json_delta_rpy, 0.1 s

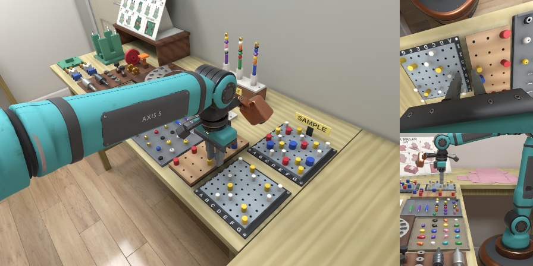R 536 93 54, 0 -1 -100, -8 100 -1, 24. Camera 232 -296 565, 42 64 -65, 80 -59 -6

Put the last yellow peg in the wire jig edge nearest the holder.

{"arm": {"position": {"x": 1.0, "y": 6.6, "z": -5.5}}}
